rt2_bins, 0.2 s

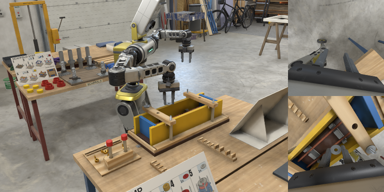R 315 -309 990, 0 -1 -100, -89 -45 0, 33. L 269 399 1032, 0 0 -100, 99 -15 0, 50. Base. Camera 669 -1622 1604, -33 86 -39, 94 34 -5

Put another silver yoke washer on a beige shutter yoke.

0 148 169 131 128 128 138 255 128 128 128 128 128 128 138 128 128 128
